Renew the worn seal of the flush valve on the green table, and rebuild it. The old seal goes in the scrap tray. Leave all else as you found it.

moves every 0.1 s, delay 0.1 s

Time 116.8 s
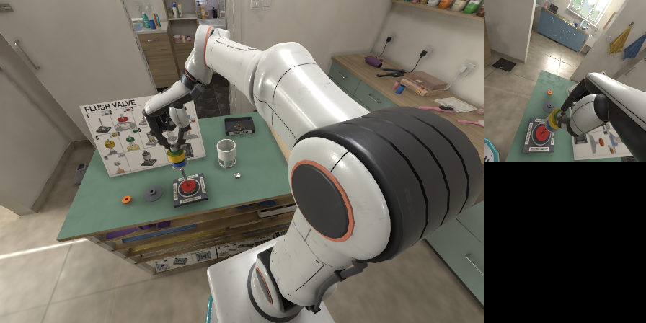C548 R445599356495599486400496506005t522548676i522584678m509564589r486561579l469559572e524531274

R501504500
R501504500
R501504499
R501504499
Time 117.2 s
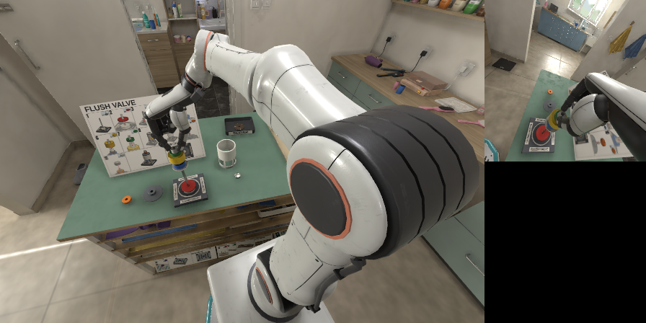C548 R445601356495599486400496506005t522548676i522584678m509564589r486561579l469559572e524531274

R501504500
R501504500
R501504500
R501504500
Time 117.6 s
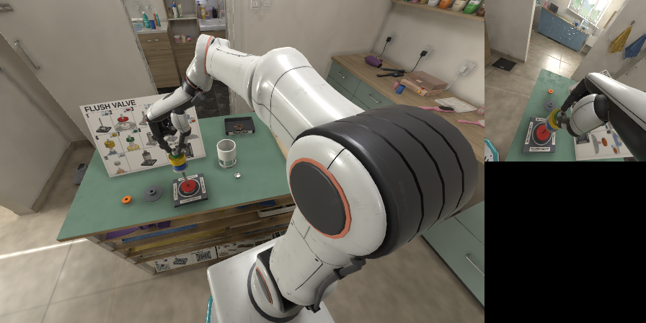C548 R445603356495599486400495506005t522548676i522584678m509564589r486561579l469559572e524531274

R501504500
R501504499
R501504499
R501504499
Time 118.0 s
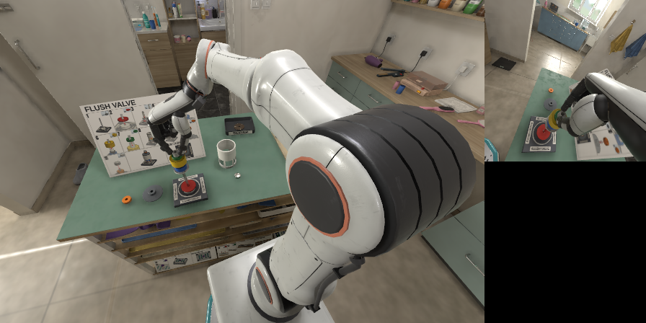C548 R445605356495599486400496506005t522548676i522584678m509564589r486561579l469559572e524531274

R501505500
R501504500
R501502500
hold
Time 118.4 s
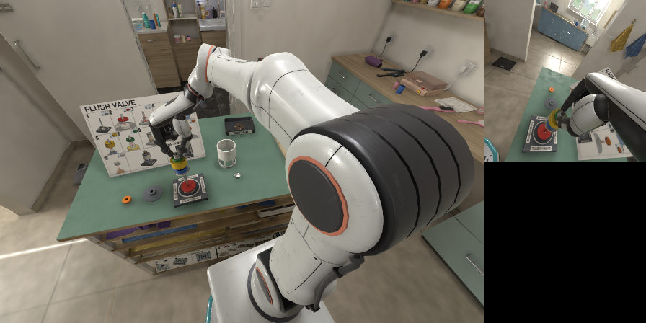C548 R445608356495599486400495506005t522548676i522584678m509564589r486561579l469559572e524531274

hold
R501504499
R501509499
R500515500
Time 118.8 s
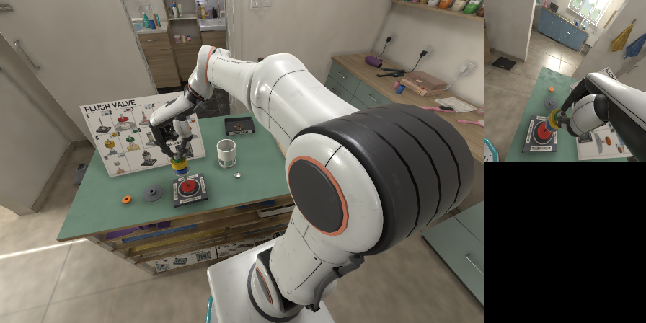C548 R445609356495599486400495506005t522548676i522584678m509564589r486561579l469559572e524531274

R500519500
R501523500
R502526500
R501526499
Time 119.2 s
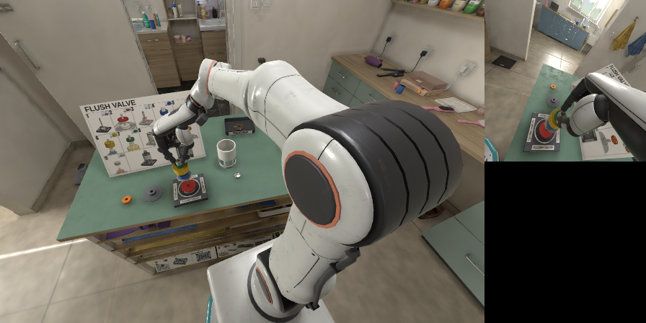C548 R445617356495599486400496506005t522548676i522584678m509564589r486561579l469559572e523531276

R501524499
R501520499
R501517500
R501511500
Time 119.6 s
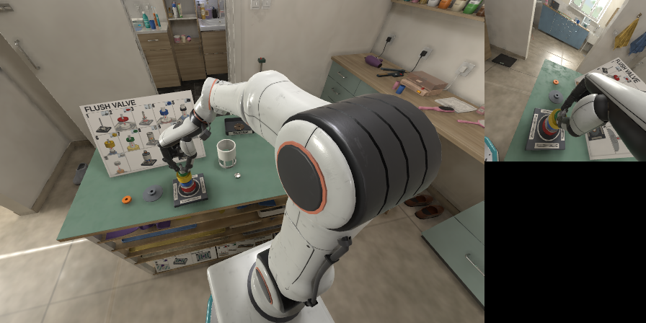C548 R445628356495599486400496506005t522548676i522584678m509564589r486561579l469559572e522531279

R501506500
R501502500
hold
hold
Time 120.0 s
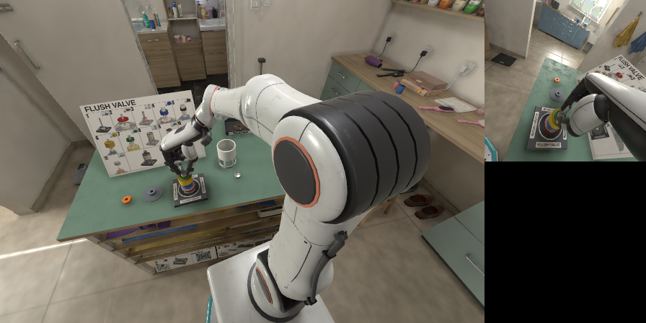C548 R445632356495599486400495506005t522548676i522584678m509564589r486561579l469559572e521531280

Rt501511497i502489497
R501498499t500504499i500496499
Rt500499500i500501500
R501498499t500499500i500501500
R500493500t500498500i500502500
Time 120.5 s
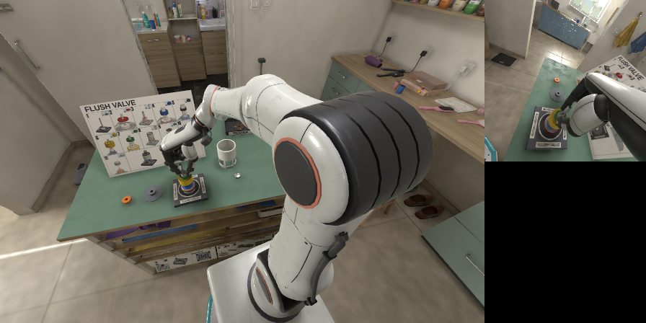C548 R446631356495599486400495506006t522547676i522585678m510564589r486561579l469559572e522531280

R501487500t500498500i499502500
R501479499t500494500i499506500m500499502r500499502l500499502
R501472499t500489500i499512500m500501505
R501468500t500485500i500516500m499499507r500497508l501497507
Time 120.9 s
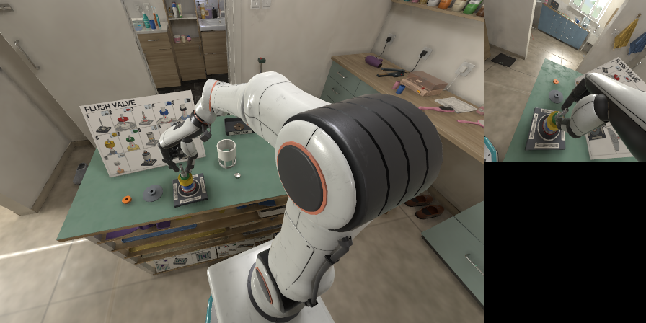C548 R446626356494599487400495506011t521543677i522588678m510564590r486561580l469559572e522531278

R504469501t500483500i500518500m499498511r500498505l501498505
R519479504t500482500i500518500r500496506l501498508
R537491509t500482500i500517500m500501505r500499507
R546500514499500499500t500482500i500517500m500500504l501499505
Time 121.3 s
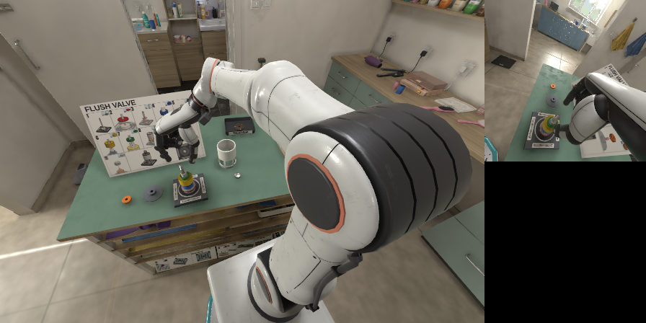C548 R449614357495599487400495506040t521524677i522609678m509562601r486558587l469556579e524531274

R545505517t500486500i500514500r500501505
R542509523t500492500l501500502
R539511529
R532513534
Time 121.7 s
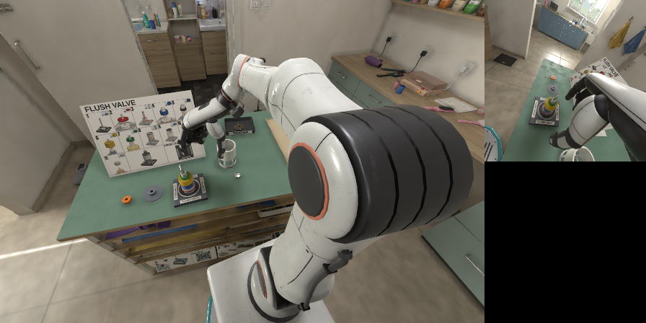C548 R468615364494599487400495506068t521505677i521628678m509562605r486557593l470555584e524531277

R526513539500500497500
R520513543
R516514544
R511514537
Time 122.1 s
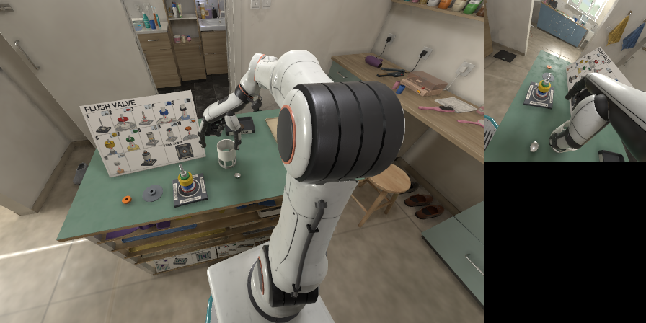C548 R479620380496599486400497506069t521505677i521628678m509562605r486557594l470555585e523533292

R507513529
R503510518501500499500
R502508509
R501504503
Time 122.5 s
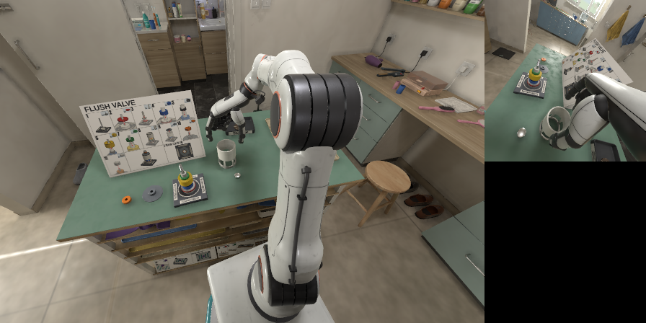C548 R483626393497599485400498506069t521505677i521628678m509562605r486557594l470555585e523537306

hold
hold
hold
hold
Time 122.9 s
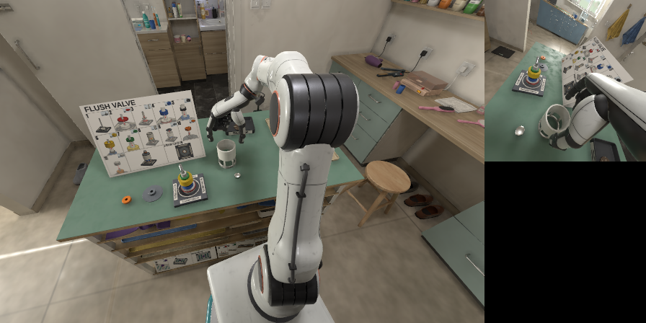C548 R483627394497599486400498506069t521505677i521628678m509562605r486557594l470555585e523538307

hold
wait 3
R500513499t500504500i500497500
R500526499
R500525499i500497500
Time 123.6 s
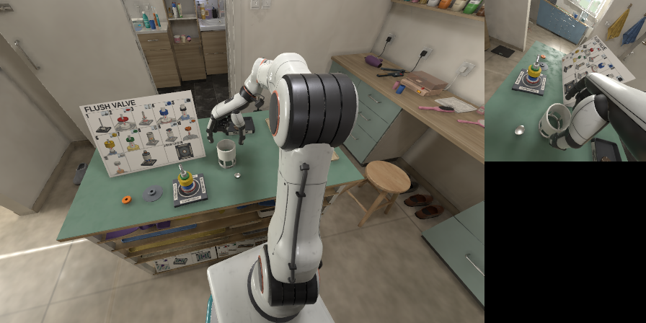C548 R483631394497599486400498506066t521506677i522627678m509562605r486557594l470555585e523538307

R500515498t500502500i500499500
Rt500507500i500494500m500500498r500500498l500500498
R501501499t500501500i500501500m500500501r499500500l500500499
Rt500506500i500495500m500500499r500500499l500500499
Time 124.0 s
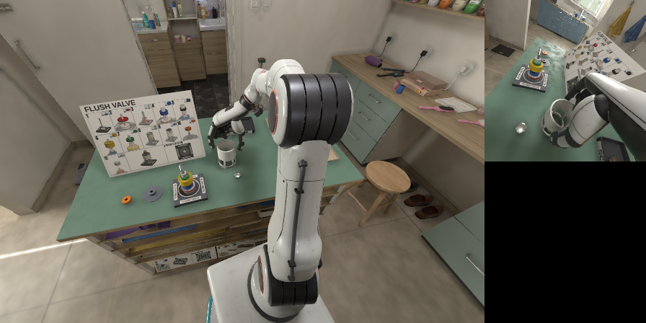C548 R483637394497599486400498506059t521512677i522622678m509562604r486557593l470555584e523539309

Rt500497500i500502500m500500502r500500501l500500501
Rt500502500i500499500m500500501
R500500499t500504500i500497500
Rt500504500i500497500
Rt500504500i500497500l501500500
Rt500504500i500497500
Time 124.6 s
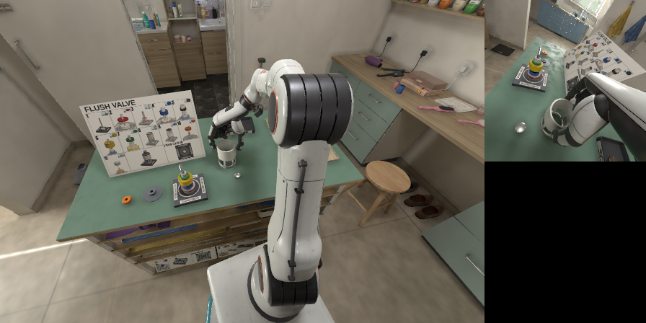C548 R483637394497599486400498506054t521515677i522620678m509562606r486557594l469555585e523539309

hold
Rt500504500i500496500
Rt500504500i500496500
Rt500499500i500500499
Rt500505499i500495499m500500498r500500499l500500499
Rt501511499i501489499m500499495r500500496l501500496
Rt501515498i501486499
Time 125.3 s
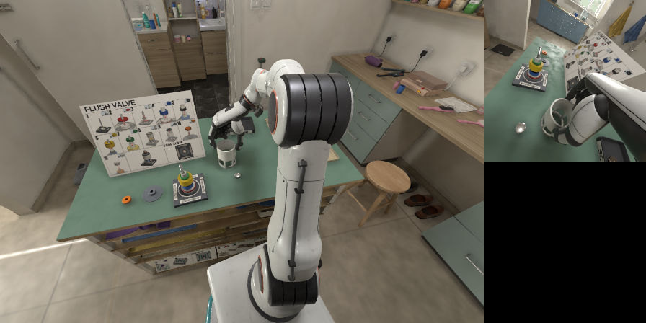C548 R483637394497599486400498506048t522519676i521616678m509562605r486557593l470555584e523539309

Rm500500495r500500496l501501496
R501498499t500516498i501484499m500500495r500500496l501501496
R501492499r500500496
R500483499m500500496r500501496l500501497
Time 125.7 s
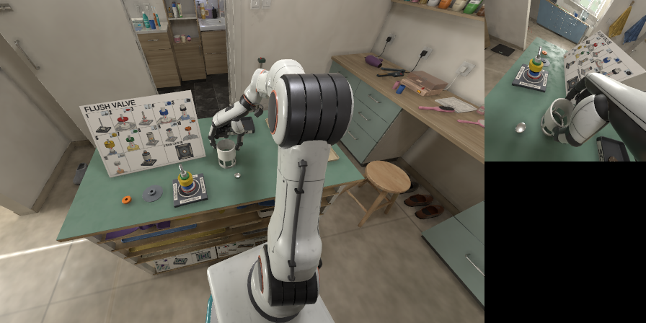C548 R483637394497599486400498506046t522520676i522615678m509561598r486557588l470556579e523539309

R499472498m500500496r500501496l500501497
R497465495
R493459491m501500496r499501496l500501497
R489457486
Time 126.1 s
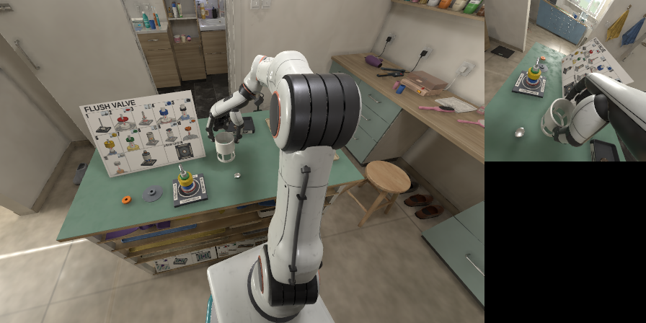C548 R482624393497599486400498506046t521520676i521615678m509561593r486558583l470557575e523537305

R484458482m500501497r499501497l500501498
R481462478m500502498r500502498l500501498
R477465475
R475469473
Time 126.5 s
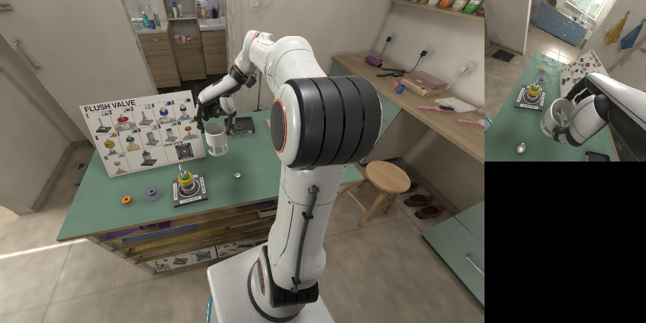C548 R474607385497599487400498506047t521520676i521615678m509563590r486559580l469559572e522534296

R473472470t501516499r499502499
R473475469
R472477468
R471479468
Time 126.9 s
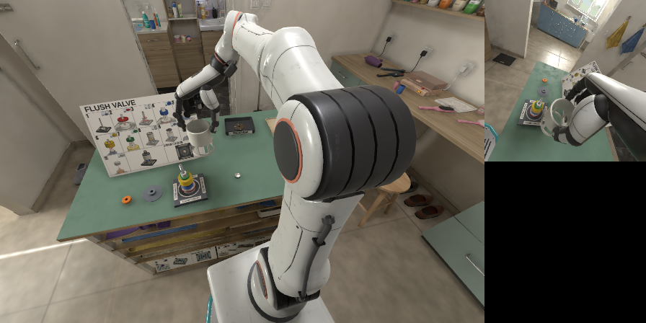C548 R462595372498599487400499506047t521520677i521615678m509563589r485561579l469559572e522532285

R470483467
R471488468
R478499475
R486508484
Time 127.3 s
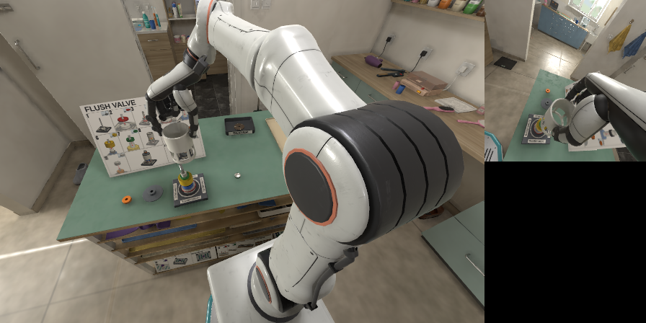C548 R449589359498599487400499506047t521520677i521615678m509563589r485561579l469559572e523531276

R494512493
R499509498
R501505500
hold
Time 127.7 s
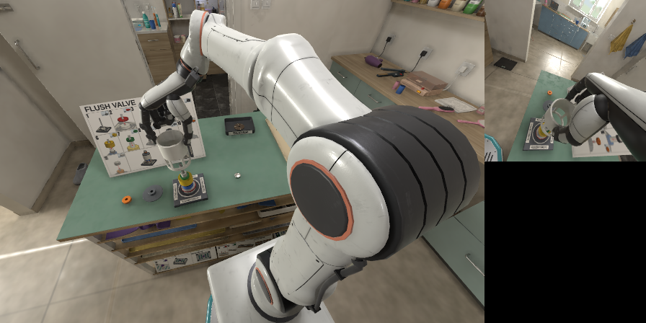C548 R446594356498599486400498506047t521520677i521615678m509563589r485561579l469559572e524531274

hold
hold
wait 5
R501509500
R501521500
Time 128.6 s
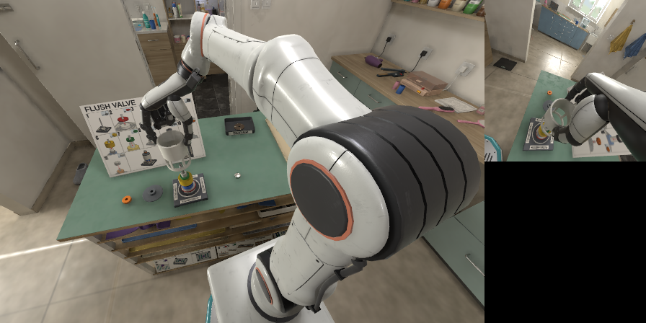C548 R446594356497599486400498506047t521520677i521615678m509563589r485561579l469559572e524531274

R500533500
R501543500
R501549500
R501549500
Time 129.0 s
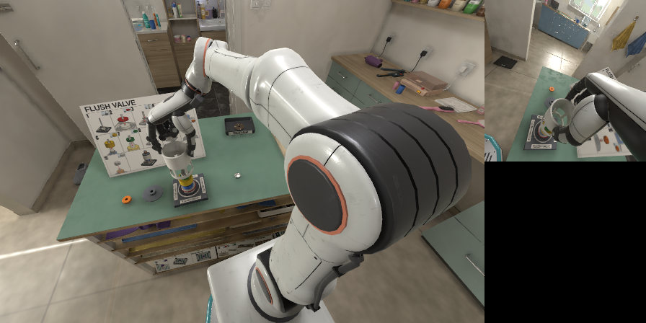C548 R446608356498599486400498506047t521520677i521615678m509563589r485561579l469559572e524531275

R501543500
R501533500501500500500
R501522500
R501512499
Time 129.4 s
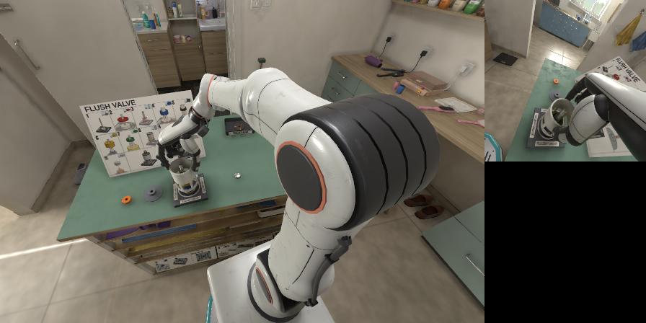C548 R446627356498599486400499506047t521520677i521615678m509563589r485561579l469559572e522531279

R501505500
hold
hold
hold
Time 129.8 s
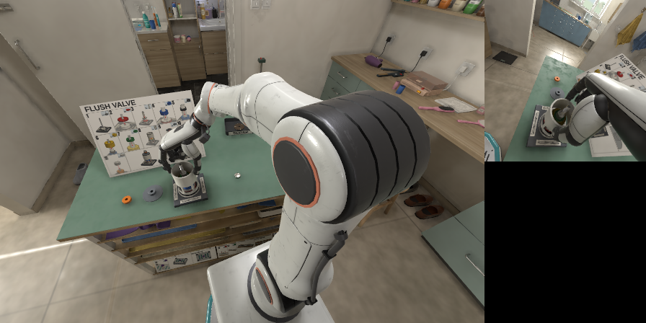C548 R446631356498599486400499506047t521520677i521615678m509563589r485561579l469559572e521531280

hold
hold
R501499499
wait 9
R500501499
R500502499
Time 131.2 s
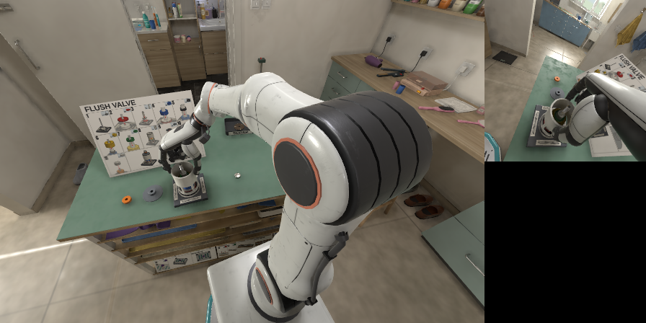C548 R446631356498599486400498506047t521520677i521615678m509563589r485561579l469559572e521531280

R501503499
R501504500
R501504500
R501503500
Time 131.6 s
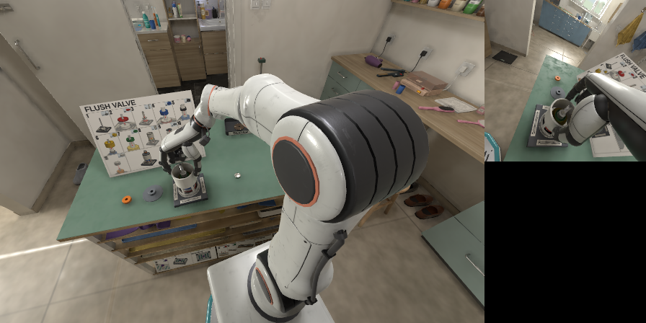C548 R446633356498599486400498506047t521520677i521615678m509563589r485561579l469559572e521531281

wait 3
Rt501509499i501491499
R501498499t500501500i500499500
Rt500499500i500501500
R501497499t500498500i500501500
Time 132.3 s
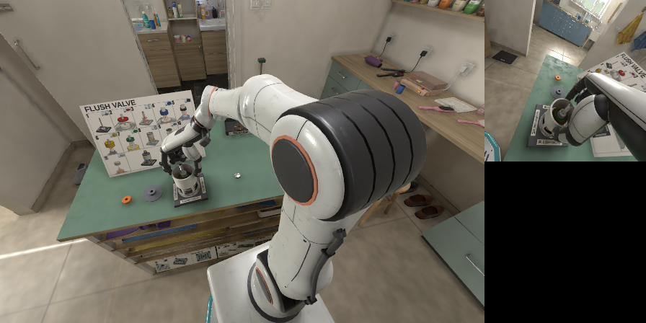C548 R446633356498599486400498506048t521520677i522616678m509563589r485561579l469559572e521531281

R501493500t500498500i500502500
R501486500t500498500i500502500
R501477500t500492500i500507500m500499505r500499502l500499502
R500469499t500493500i500505500m500499508r500497509l501497507
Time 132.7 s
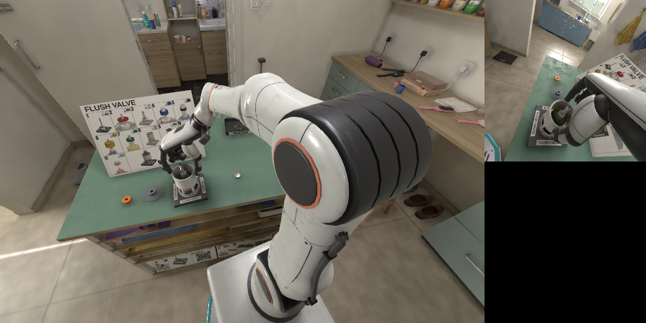C548 R446630356498599486400498506052t521517677i521618678m509563589r485561579l469559572e522531280

R501465499i500502500m500499508r500498506l501498505
R501463499m499500509r501496506l501498508
R500455500500500500500m499500508r501497505
R499449500l501499506
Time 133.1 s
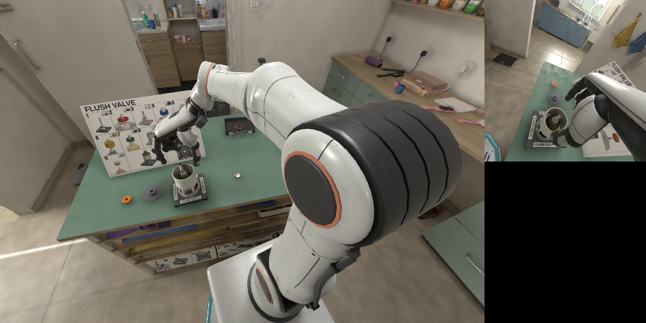C548 R446615356497599487400498506060t521511677i521622678m509562599r486558586l469556578e524531275

R499446499501500500500m500500503r500500503l501500503
R497446498r500501502l501500502
R495446498501499499500r500501502
R492447498
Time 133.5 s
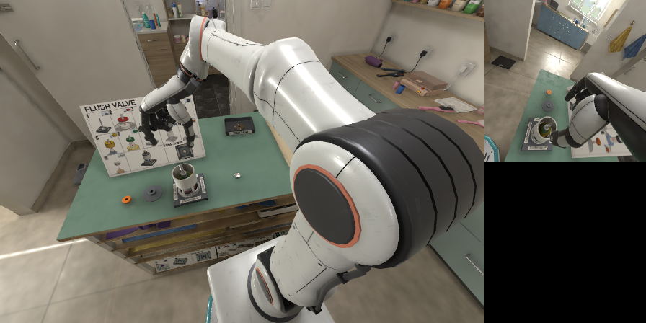C548 R445592356497599489400498506060t521510677i521622678m509562605r486556591l470556584e525531273

R485450498501500500500r499501502
R476457497
R466481495501500500500
R458508495
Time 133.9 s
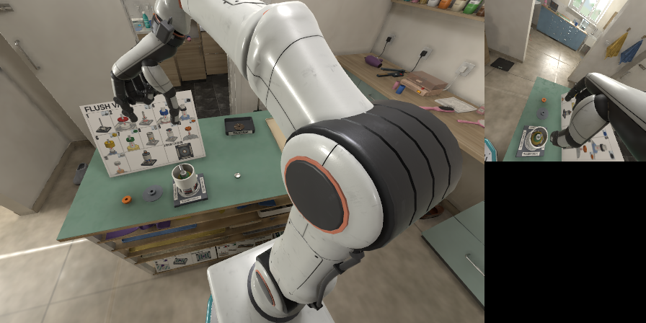C548 R438571355498600491400499506060t521510677i521622678m509562605r486557593l470556584e523531276

R460529495501500501500
R466540496502500501500
R474547496
R479550497
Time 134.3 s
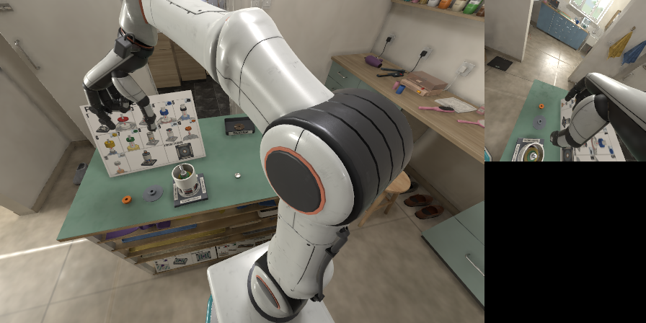C548 R422580353500600492400500506060t521510677i521622678m509562605r486557594l470556584e519532281

R483552498502500502500
R487553498
R490555498502501501500
R492554499502501501500
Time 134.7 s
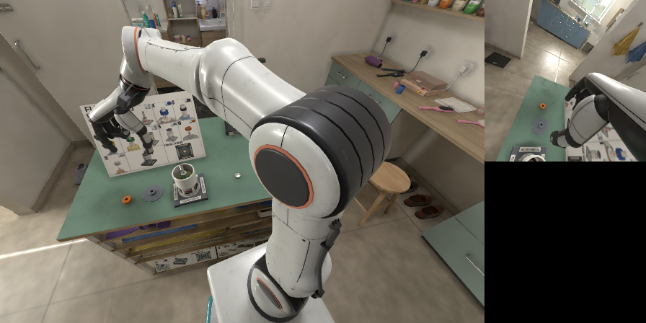C548 R413602352499600494400500505060t521510677i521622678m509562605r486557594l470556584e516532283

R494554499502500501500
R496555499503500501500
R498555499
R499554499502500501500
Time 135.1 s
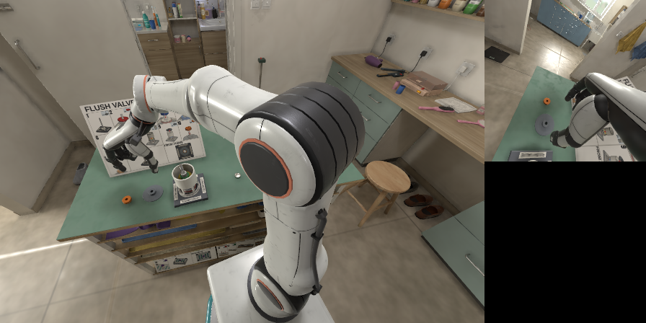C548 R410626352500600496400500506060t521510677i521622678m509562605r486557594l470556584e513533286

R500547499502500501500
R501536499502501501500
R502525499502501501500
R502515499502500501500
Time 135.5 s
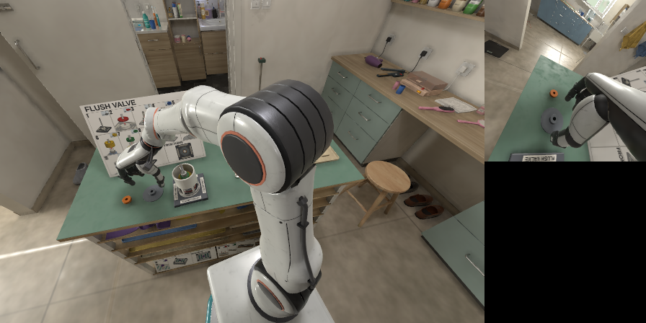C548 R409646352499600498400499506060t521510677i521622678m509562605r486557594l470556584e508534290

R502507499502500500500
hold
hold
hold
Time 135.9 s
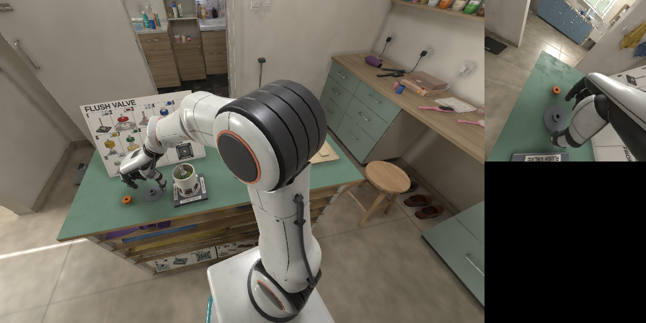C548 R409650352499600500400499506060t521510677i521622678m509562605r486557594l470556584e507535291

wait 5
R502502500t500505500i500494500
R502505500t500511500i500489500
R501507500t500511500i500488500
R501507499t500510500i500488500
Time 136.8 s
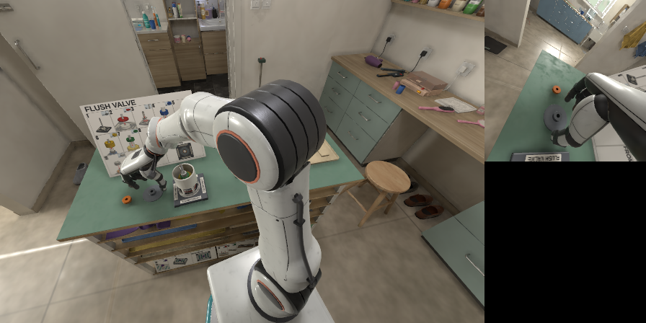C548 R409651352499600500400499506053t521515677i521617678m509562605r486557594l470556584e507535291

R502507499t500510500i500488500
R502507499t500509500i500488500
R502506500t500510500i500495500
R501505500t500504500i500495500
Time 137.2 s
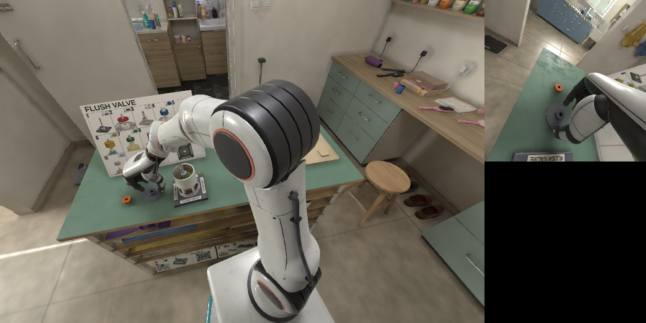C548 R409655352499600500400499506032t521528677i522602678m509562605r486557594l470556584e505535293

R501503500t500504500
R501502499t500501500i500498500
Rt500507499i500494499m500500499r500500498l500500499
Rt500502500i499499500m500500501r501500500l500499500
